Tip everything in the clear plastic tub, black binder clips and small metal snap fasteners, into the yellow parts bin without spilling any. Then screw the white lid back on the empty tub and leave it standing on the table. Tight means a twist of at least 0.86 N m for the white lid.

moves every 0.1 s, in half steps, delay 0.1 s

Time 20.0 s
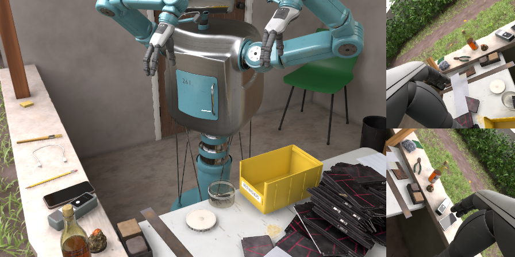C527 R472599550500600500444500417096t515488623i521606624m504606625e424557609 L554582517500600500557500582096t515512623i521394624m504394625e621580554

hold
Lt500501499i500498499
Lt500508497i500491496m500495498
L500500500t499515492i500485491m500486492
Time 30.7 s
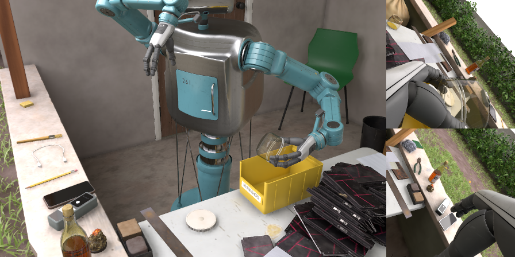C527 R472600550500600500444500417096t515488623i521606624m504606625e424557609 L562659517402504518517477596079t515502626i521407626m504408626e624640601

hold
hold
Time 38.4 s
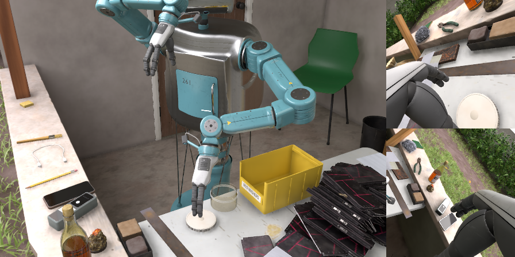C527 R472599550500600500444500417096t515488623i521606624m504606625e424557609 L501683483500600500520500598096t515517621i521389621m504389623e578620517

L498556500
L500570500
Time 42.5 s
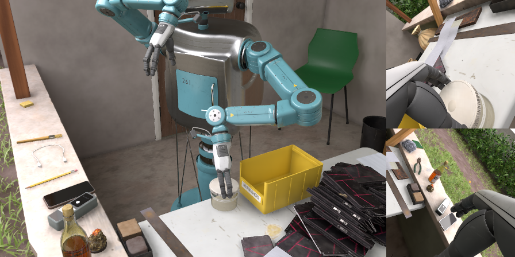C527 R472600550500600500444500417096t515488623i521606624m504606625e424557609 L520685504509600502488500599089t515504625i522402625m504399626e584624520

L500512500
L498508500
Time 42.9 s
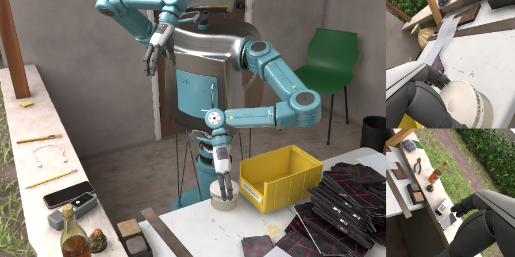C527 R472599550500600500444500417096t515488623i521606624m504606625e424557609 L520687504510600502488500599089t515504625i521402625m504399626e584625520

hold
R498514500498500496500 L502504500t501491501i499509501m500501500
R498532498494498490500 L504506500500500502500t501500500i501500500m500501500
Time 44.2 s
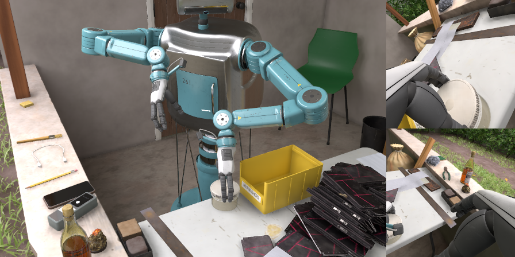C527 R480644538547586480453505412096t515488623i521606624m504606625e405595604 L521689504499600498494502600088t516504625i521401625m504400625e590623522

R532600447483496469500 L502516500502582498500
R534596445483496469500 L502516502502598498500
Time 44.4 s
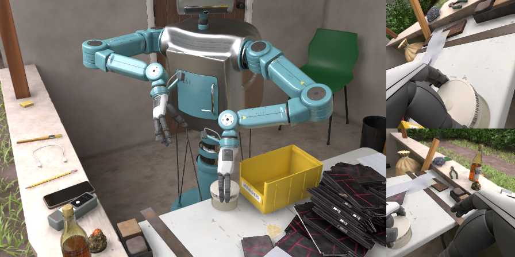C527 R484655533556579477455506411096t515488623i521606624m504606625e405607603 L521689504500600499514501599088t516504625i521402625m504400625e595621524

R532590447485496471500 L504514502502600498500
R530582451485496473500 L504514502504594498500
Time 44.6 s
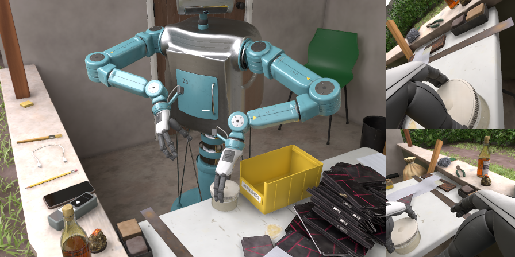C527 R488664528565571474458506410096t515488623i521606624m504606625e407620603 L521689505500600499547501588088t515504625i521402625m504400625e602617528

R528570457487496475500e543612520 L504514502502584500500e518474509
R523558461489498478500e551616530 L502514502502570500500
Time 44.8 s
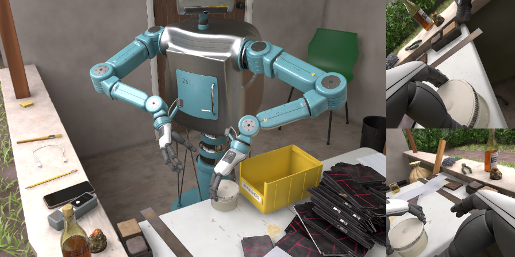C527 R492673523573563472460505408096t515488623i521606624m504606625e411631604 L521689505500600500574500568088t515504625i521402625m504400625e606614530

R519548465489498480500e557600530 L502514500502562500500
R517546467489498482500e557576522 L502514500502560498500
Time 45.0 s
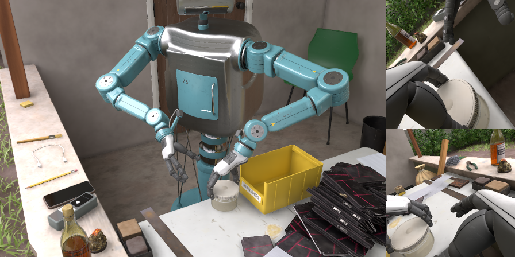C527 R495679519578555471462505408096t515488623i521606624m504606625e416643607 L521689505500600499589500546088t515504625i521402625m504401625e607612531

R517542469491498482500e554556512 L502512500500560498500
R517540473491498482500 L502512500500560498500
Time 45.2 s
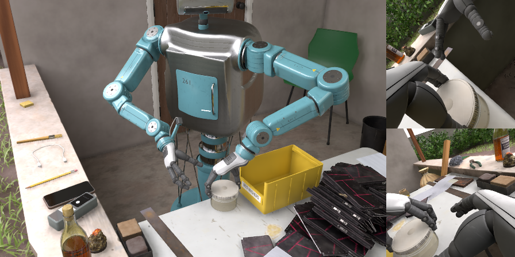C527 R497683516582548470464504407096t515488623i521606624m504606625e422651609 L521689505500600500597500526088t515504625i521402625m504401625e606611530

R517536475491498482500 L502514500502562500500
R517536477491498480500 L502514500502568498500
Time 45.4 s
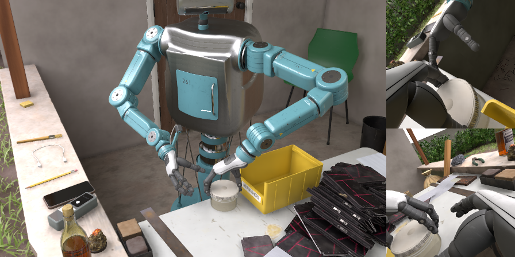C527 R499687513586542469465503406096t515488623i521606624m504606625e427655610 L521689505500600499600500505088t516504625i521402625m504401625e605611529

R519534477489498476500 L502512500500586498500
R517528479487498473500e559506480 L502512502500602500500t499479502e431518459
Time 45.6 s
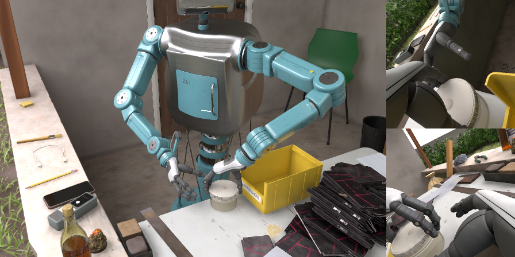C527 R501691511589534469466502406096t515488623i521606624m504606625e432657609 L521689505500600500598500481088t516504625i521402625m504401625e602612527

R511518486489498480500 L500512502502610500500e419516459
R502506492492498488500 L500512502500612498500e407516459
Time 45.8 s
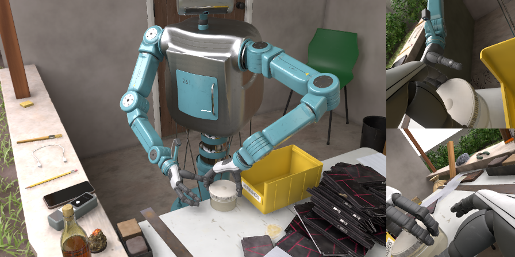C527 R504694509592524469468501405096t515488623i521606624m504606625e439658607 L522690505499600500585500448088t516504625i521402625m504401625e596613523

R502502498 L500512502500612498500e403516464
R500500498500500498500 L502512500500612498500e405512472
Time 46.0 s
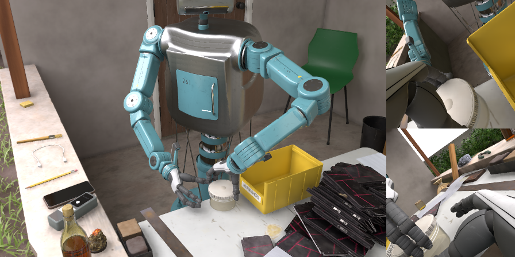C527 R504694508593518469469500405096t515488623i521606624m504606625e441658605 L521690505499600500558500419088t515504625i521402625m504401625e587615519

L502512500500612498500e409508479
L502512500500610498500e417504485
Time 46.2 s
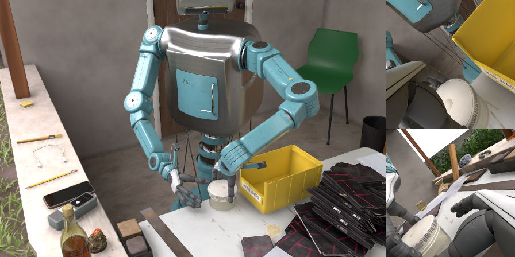C527 R504694508594517469469500405096t515488623i521606624m504606625e442657605 L521690505499600500522500402088t515504625i521402625m504401625e577616516

L502512500500610498500e428500491
L504512500500606498500e440498494
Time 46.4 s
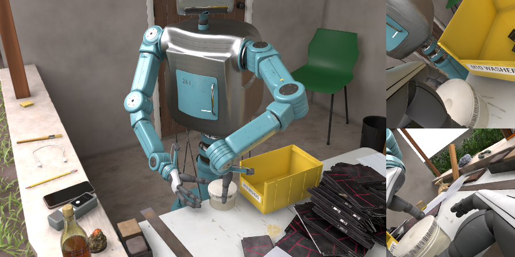C527 R504694508594517469469500405096t515488623i521606624m504606625e442658605 L521690505499600500482500402088t514504625i521402625m504401625e569616514

L504512500500590498500
L500508498500566498500
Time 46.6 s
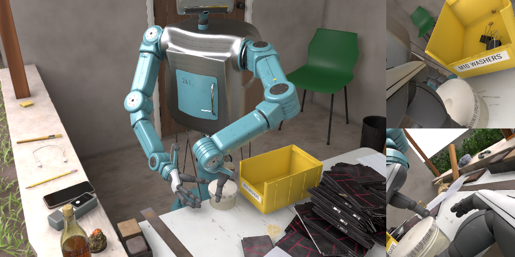C527 R504694508594517469469500405096t515488623i521606624m504606625e442657605 L522690505500600500447500415088t514504625i521402625m504401625e562615513

L496496498500536500500
L490488500500510502500t502480502
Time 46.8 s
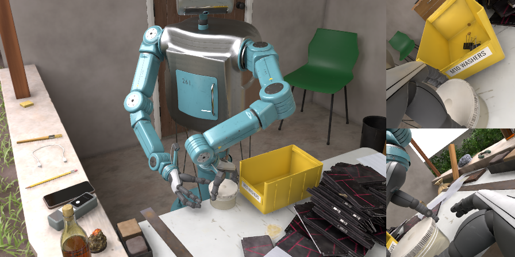C527 R504694508594517469469500405096t515488623i521606624m504606625e442658605 L521690504500600501427501431088t514504625i521402625m504401625e560614513

L476482501500488502500
L464482503500476500500
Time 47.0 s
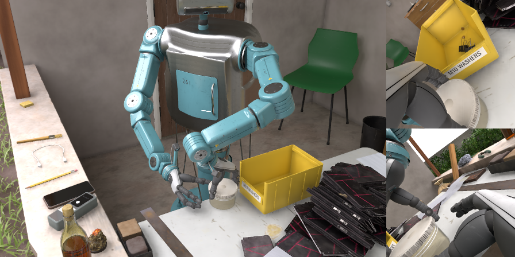C527 R504694508593517469469500405096t515488623i521606624m504606625e442658605 L521689504500600500424500435088t514504625i521402625m504401625e559614513

L456488506500472500500
L456492508500474500500
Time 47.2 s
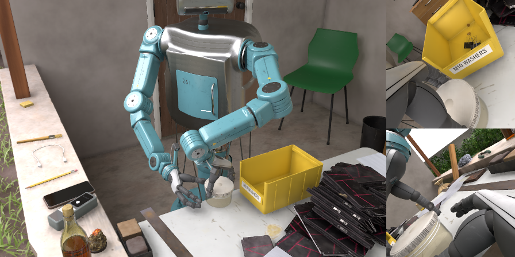C527 R504694508593517469469500405096t515488623i521606624m504606625e442658605 L517687505499600500430500429088t515504625i521402625m504401625e557614513

L466496509500480500500
L478498507500488500500
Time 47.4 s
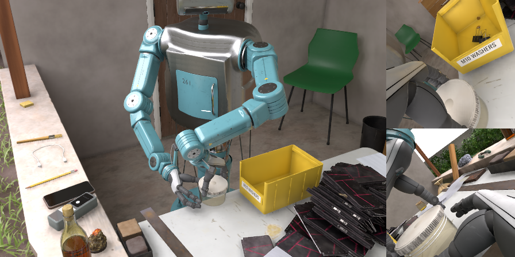C527 R504694508593517469469500405096t515488623i521606624m504606625e442658605 L512686505500600500437500422088t515504625i521402625m504401625e554614513

L490500504500494502500
hold
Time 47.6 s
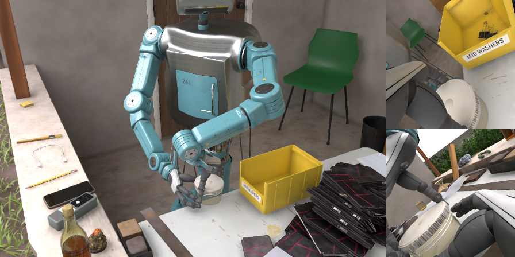C527 R504694508593517469469500405096t515488623i521606624m504606625e442658605 L510686506500600500441500419088t515504625i521402625m504401625e552615513

L500500500500500500500
hold
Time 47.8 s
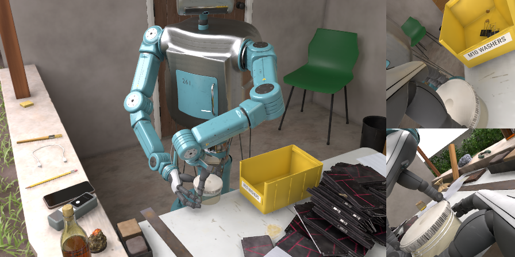C527 R504694508593517469469500405096t515488623i521606624m504606625e442658605 L509686506499600500442499418088t515504625i521402625m504401625e553615513

L500500500500496500500t502471501i499521501m500508500
L500500500500480500500t503456498i499531500m500513500e510496500
